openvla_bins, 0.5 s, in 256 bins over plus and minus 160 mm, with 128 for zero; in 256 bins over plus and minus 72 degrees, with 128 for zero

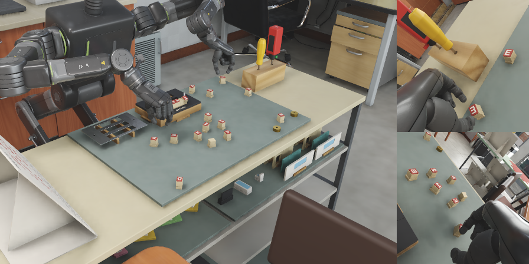R -117 -34 1431, 5 87 49, 95 11 -30, 15, tips 15 26 124, 15 68 125, 7 44 74, -10 40 66, -22 39 59. L 97 -241 1804, -4 85 52, -96 11 -25, 14, tips 15 -26 125, 15 -68 125, 6 -43 74, -10 -40 66, -21 -39 59. Base. Camera 793, 4 -85 -52

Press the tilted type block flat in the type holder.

164 64 207 113 168 125 39 128 128 128 128 128 128 128 128 128 128 128 128 128 128 128 128 128 128 128 128 128 38 128 128 128 128 128 128 128 128 128 128 128 128 128 128 128 128 128 128
